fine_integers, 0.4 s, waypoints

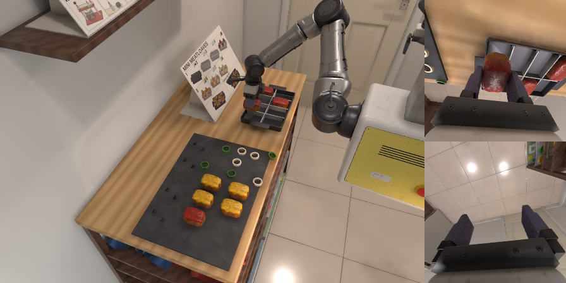R 598 5 299, 0 0 -100, 0 100 0, 94. L 246 573 119, 0 0 -100, 100 8 0, 48. Base. Camera -783 178 992, 60 36 -72, 47 -88 -5
59787,474,29944,-2,-31407,7,9400,24617,57332,11914,-21308,-23052,-41,4770,0,0,0

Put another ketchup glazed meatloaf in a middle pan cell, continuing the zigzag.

59784,472,29978,-3,-31409,-5,9400,31675,57385,10124,-21293,-23091,-36,4471,-13,-5,3
